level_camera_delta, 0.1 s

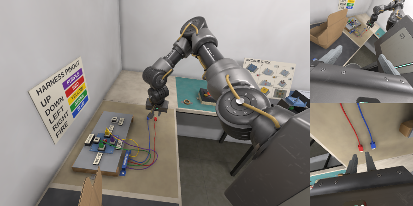R 59 534 619, 5 92 38, -99 0 13, 24. L 139 237 -168, -19 44 88, 89 -30 34, 110. Base. Camera 1418, 6 60 80, 100 -10 0

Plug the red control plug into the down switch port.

R500506501504500500500 L500500500 B500500500
